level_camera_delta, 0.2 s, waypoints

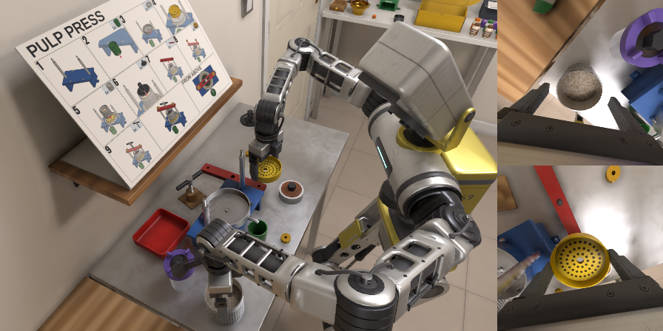R 45 777 772, -1 100 1, 61 0 79, 99. L -66 787 381, 0 100 0, -7 0 100, 110. Base. Camera 894, -1 71 71, 100 1 0

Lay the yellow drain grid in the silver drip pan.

R504487449500500500494 L500500500 B500500500
